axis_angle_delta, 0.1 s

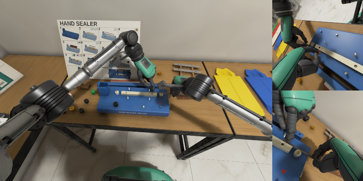R 493 -144 51, 7 0 -100, 100 -4 7, 3, tips 15 38 124, 24 55 126, 6 56 125, -10 41 63, -21 40 57. L 538 5 67, 15 9 -98, 45 88 15, 0, tips 33 -78 94, 28 -109 122, 5 -40 64, -10 -37 58, -22 -37 55. Base. Head 4 43. Camera 151 6 495, 61 6 -79, 8 -100 -1

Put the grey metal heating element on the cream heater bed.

right position: 0.0 0.0 0.1; gripper: 0.1; thumb: 0.0 0.4 -0.1; index: -0.1 -0.3 -0.1; middle: 0.0 0.0 -0.1; ring: 0.0 0.0 0.0; little: 0.0 0.0 0.0
left position: 0.0 0.0 0.4; rotation: 0.49 -0.87 -0.01 0.1; thumb: 0.0 0.1 0.0; index: 0.0 0.0 0.0; middle: 0.0 0.0 0.0; ring: 0.0 0.0 0.0; little: 0.0 0.0 0.0
base: 0.0 0.0 0.0
